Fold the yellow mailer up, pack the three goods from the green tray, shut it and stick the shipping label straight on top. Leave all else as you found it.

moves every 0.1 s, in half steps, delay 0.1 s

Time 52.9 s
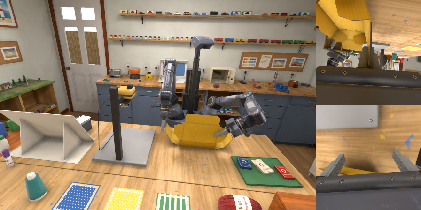C523 R512646487496594466511534593110e525548573 L584625443420558512488504401002e658594509

R500498502
hold
R502500502
R520500502496500500500
R544500500490500501500
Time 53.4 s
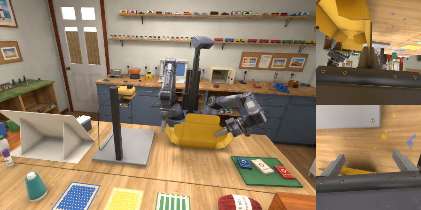C523 R512646487496594466511535593110e526548573 L584625443419558512489504401002e658594509

R562490497486500503500
R573480492484500503500
R575476490484500501500
R577478490484500501500
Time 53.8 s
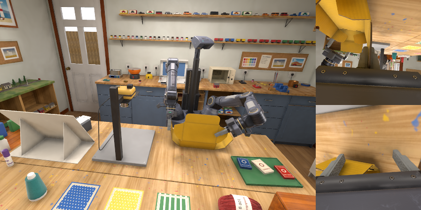C523 R526643486494590456510545589110e533547577 L584625443419558512488504401002e658594509

R579486491488500501500
R579492493496498502465
R555496493500498500500 L499498510496500502500
R525494490 L500496520490500503500
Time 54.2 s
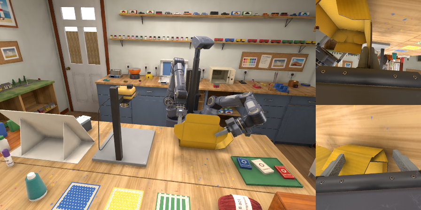C523 R542641483494586450510550586110e544547579 L584625443420558512488504401002e659594510

R507494489 L502496526488500505500
R503494490 L502496528490500503500
R503492490 L500496528490500503500
R503492488 L500496528490500503500
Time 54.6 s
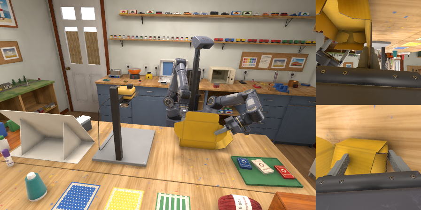C523 R544640481494587450510550586076e545548577 L584625448419558506489495401002e666589516

R515496491 L500498520492500501500
R529504494 L497498510
R532514497
R526524498 L496498504
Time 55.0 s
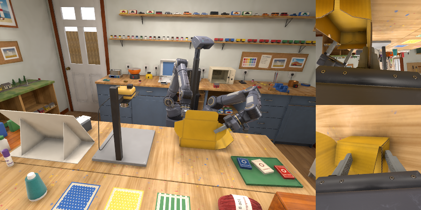C523 R548640479494587450510550586075e548549575 L585625450419559503489489401002e668587518

R520530500504500498497
R516534499510500499517
R506524504512490503500
R493512511513476509526
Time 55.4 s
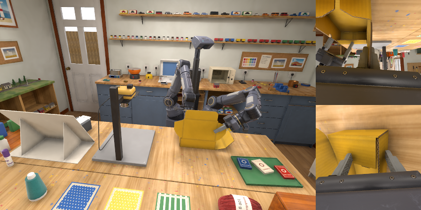C523 R552646479494589454509546588073e551551571 L585624451419559503489489401002e668587518

R485504515513468511500
R483502515513468511500
R483500509511468513500
R484500505509468513500
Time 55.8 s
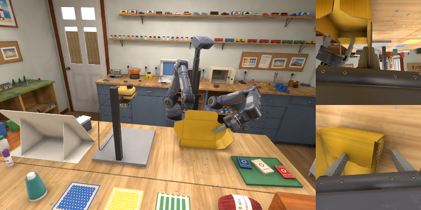C523 R550647481496592462485537592101e544550569 L585625451419559503489490401002e668587518

R482500502505468512500
R480500500505466512490
R480500498505466514500
R482500495501468514500
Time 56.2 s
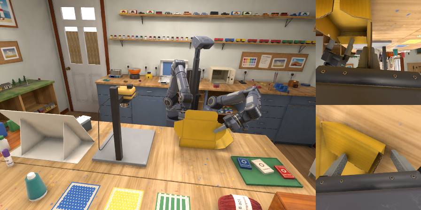C523 R546647481496593464459531586101e539550567 L585624451419559503489490401002e668587518

R485500491497468514500
R485500489495468514500
R487498485495468516500
R489498483493468515478
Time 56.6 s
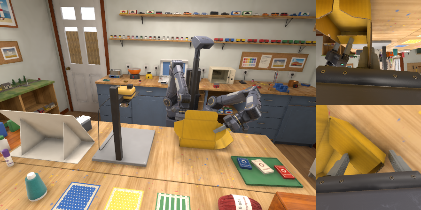C523 R543647479496592461437528572091e535550566 L585624451419558503489490401002e668587519

R492498479493468515500
R494498479491470517500
R496496478489472517500 L500498502500502502500
R500494478489472517484
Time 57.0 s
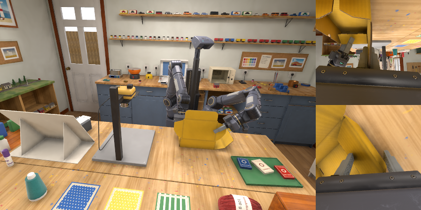C523 R542646474495589454418523553069e534550565 L585624451419558502490490401002e668587519

R500494478488470519500
R500494478488472519500
R502496478488472519500
R504496480488472521500
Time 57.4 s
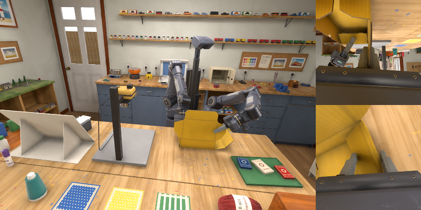C523 R542645469494584446406514532053e535551564 L584624450418558502490490401002e668587518

R505496482488474521500 L500498504
R505498482488474521500
R501510488493482515497
R496524496
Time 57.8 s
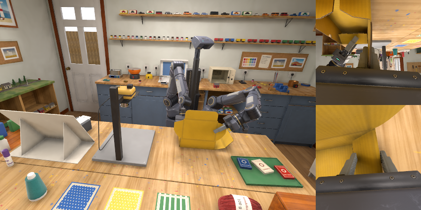C523 R543645465494578438401502512053e539551562 L585624451419558503489490401002e668587518

R492532501
R488532503498500500483
R484522505
R484510505500500500489
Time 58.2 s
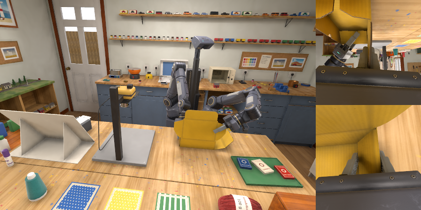C523 R542651464493577437401500511036e542553559 L585624451419558503489490401002e668587518

R484502505
R486500505
R486502503
hold
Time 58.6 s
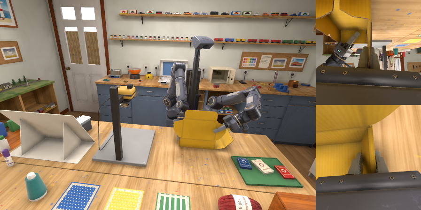C523 R540652465494577437401501510029e540553559 L584624451418558503489490401002e668587518

R492502503
R492502503502502500471
hold
hold
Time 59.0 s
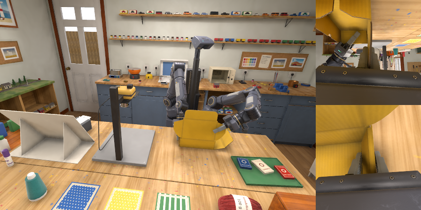C523 R540652465495577437401502510029e539553559 L584624451418558503489490401002e668587518

hold
R494504503502502504500
hold
hold
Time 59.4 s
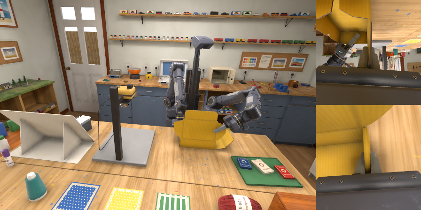C523 R538652465494577437401501511009e539553559 L584624451419558503489490401002e668587518

R500502502
hold
R500502502500500500507
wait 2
R500506502
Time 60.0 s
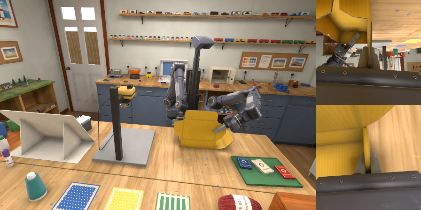C523 R539652465493577437401500511009e540553559 L585624451419558503489490401002e668587518

R500512502
R500516502
R500522502
R500522502
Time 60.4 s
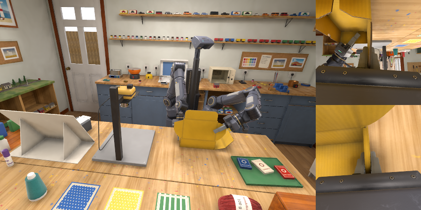C523 R539652465494577437401500510010e540553559 L585624451419558503489490401002e668587518

R500518502502502500518
R500516502500502500500
hold
hold
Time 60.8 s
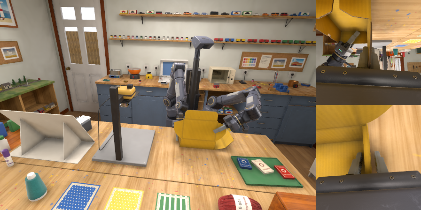C523 R539653465493578438401500511028e539553558 L585624451419558503489490401002e668587518

hold
R498512500
R498516500
R498518500
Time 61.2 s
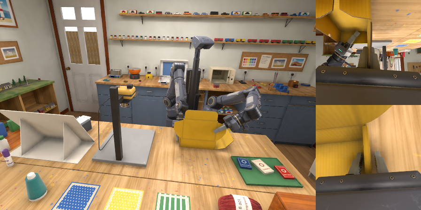C523 R539653465494579439401501511028e539553558 L585624451419558503489490401002e668587518

hold
hold
R498502500 L498498498506500501528
R498492500496500500540 L498498496512500501500
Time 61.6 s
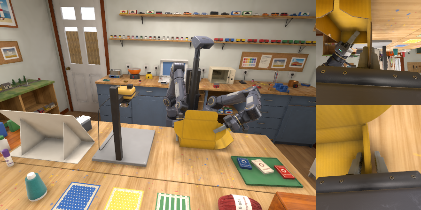C523 R539654465494579439401501511028e538553558 L585624451419558503489490401002e668587518

R498492500508500499540
R500496502522502498540
R500496502528500498540 L498496502500500500500
R500498504530500497540
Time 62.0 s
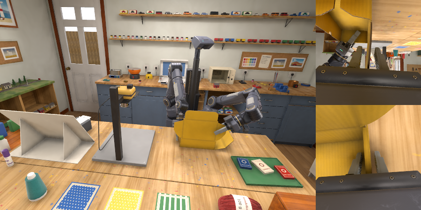C523 R539653465494586449401500512035e530554555 L584624450418558506489495401030e667588517

R500498504533500495528
R500500504535500495500 L508498503
R500500504535500495500 L544494498
R502502504530500497500 L587488491e529512510
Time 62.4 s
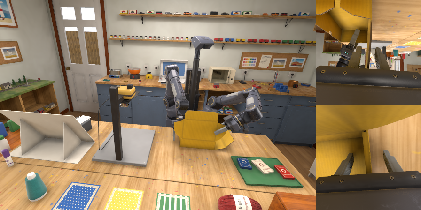C523 R539653466497596471401500512068e526558548 L586624450419558506489495401030e668588517

R502508504520500498500 L609484487e535516511
R500518504 L603486493496502500500
R498520502 L574494504482514495500
R498522502 L547504514465524491500
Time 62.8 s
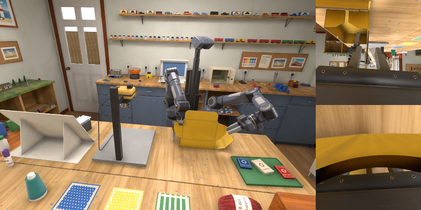C523 R539655466498598483401500512070e526560544 L608621448419558505488492401030e675589521

R498518502 L529508518457528488500
L531510519455530486500
L531510519455530486500
L531510519457528488500
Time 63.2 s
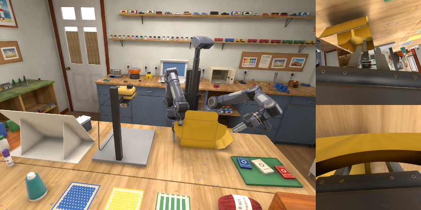C523 R539656466500598482401502512070e525561544 L615623451426567502466465413030e679586526

L531512519455528486500
L527514516457528486500
L527518516455530486500e527496534
L527520516455530488500
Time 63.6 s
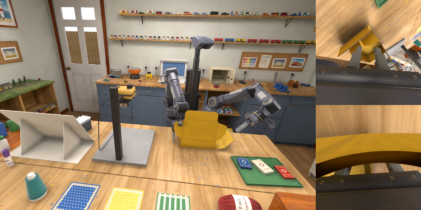C523 R539656466501598482401503511070e525561544 L621626455432573494445444438030e684583534

L525520516457528488500
L521524516455528488500
L519526516457528488500
L519528516455530486500
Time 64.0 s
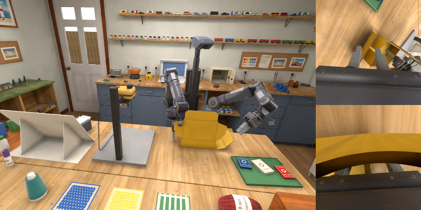C523 R539656466501598482401503511070e525561544 L626632458436575483430434472030e690583542

L519528514455530486500
L517524511459526489500
L511514509474516494500
Le511510509
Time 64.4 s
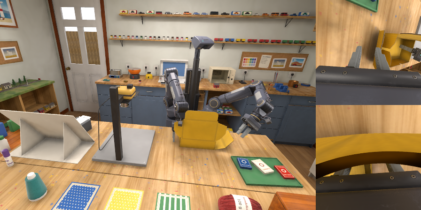C523 R539656466501598482401503511070e525561544 L631637460439574473422438507030e695584549

hold
hold
L475528506
L453554512502498498520
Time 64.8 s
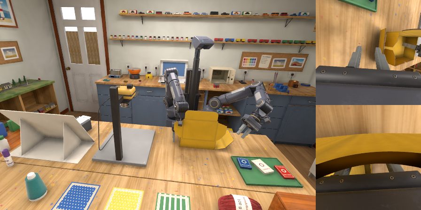C523 R539656466501598482401503511070e525561544 L630638460439574472422438509030e695585548

L441544513502498502500
L439520511501498506500
L441502509499500508500
L441492507499500508500
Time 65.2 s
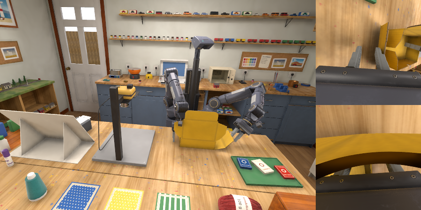C523 R539656466501598482401503511070e525561544 L618646463437573472423436507032e693586544

L439486507498498506500
L437484507496496504500e479484486
L437484505494494498500e471474488
L442486501493494491500e459460489
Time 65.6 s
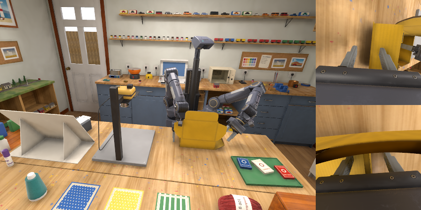C523 R539656466500598482401502511070e525561544 L606643464435569469426433507050e689582541

L444486497489492483500
L446486493486492477500
L454490494482492472500
L462494493483492468500
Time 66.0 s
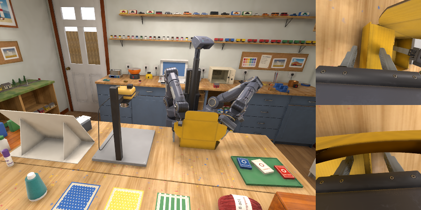C523 R539656466501598482401503511070e525561544 L594640463446574460417444508050e674569540

L469500491483492468500
L473506492483492468500
L481512492483494468500
L487512493483496468500
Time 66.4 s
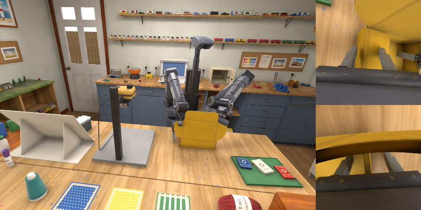C523 R539656466501598482401503512070e525561544 L588641461466578448406466509050e657560540

L493516493485496467500
L495518494487496467500
L498524496491498469500
L502532498494500471493
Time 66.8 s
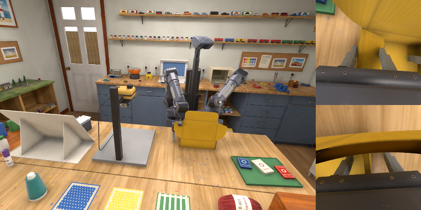C523 R539656466501598482401503512070e525561544 L586645460486578439401490510050e645559537

L508536501498500482500e480512476
L512534501499500494486
L516522499
L516512501502500500492
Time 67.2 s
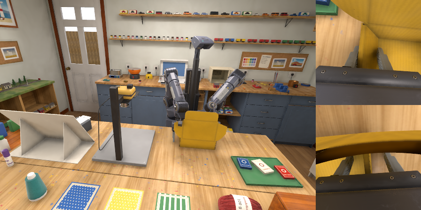C523 R539656466501598482401503511070e525561544 L588651459494577437400500510036e643561534

L516502501
L516500499500498498497
L514500499
L514500499500498498490
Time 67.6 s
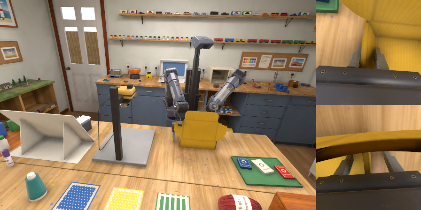C523 R539656466501598482401503511070e525561544 L589652459493578437401499511028e644561534

L512500499500498498490
L508502501500498498490
L506502501500498496490
L502504500500500496492
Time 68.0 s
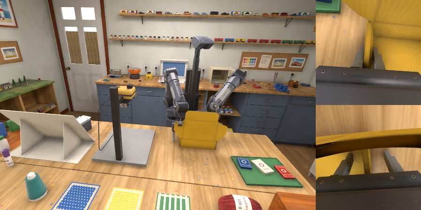C523 R539656466501598482401503511070e525561544 L590651459493577437401499510013e645561535

L500504500500500496494
L498504502502498498495
L498504502502498500495
hold
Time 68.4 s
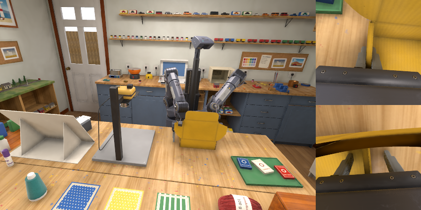C523 R539656466501598482401503511070e525561544 L591651459494577437400500510008e645561535

hold
L498504502502500500507
hold
L498506502
L496512502
L496518502
L496522502
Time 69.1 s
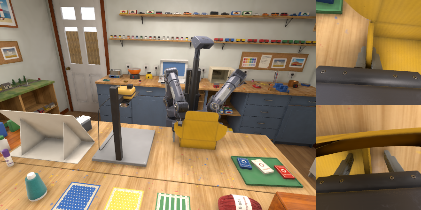C523 R539656466501598482401503512070e525561544 L591652459494578437401500510009e644561535

L498522502
hold
L498518502500498500518
hold
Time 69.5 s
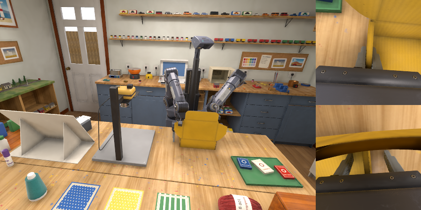C523 R539656466501598482401503512070e525561544 L591652459494578438401500510009e644561534

hold
hold
hold
hold
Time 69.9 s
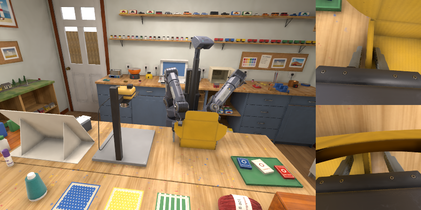C523 R539656466501598482401503512070e525561544 L591653459494579439401500510028e644561534

L498514498
L498516498
L498518498
hold
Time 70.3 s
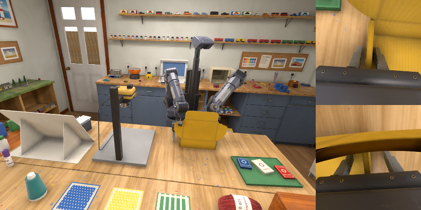C523 R539656466501598482401503512070e525561544 L591653460494579439401500510028e644561534

L498518498
hold
hold
R499474512 L499478508
R500430522 L501438516
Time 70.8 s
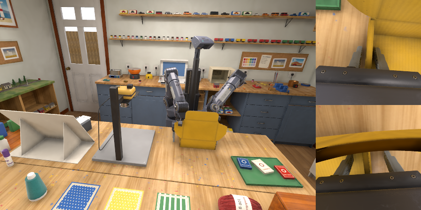C523 R539656466500598482401502512070e525560545 L591653460494580440401500510028e645561535

R502394526 L500404522
R500390528500498502460 L508402527496500502540
R490402521500490502500 L546432522500496500540
R481416514498482504500 L587464517504492500540
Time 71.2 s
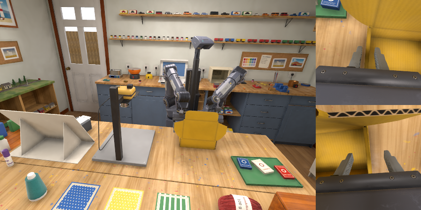C523 R539635471499598482401501510070e522554556 L592636464494578438400500509028e651555548

R479432510496468504500 L604480505510488501540
R483450509496456506500 L601484488512486501527
R483458507496450506500 L590492455512484501500
R487458509496448506500 L576496428512484501500
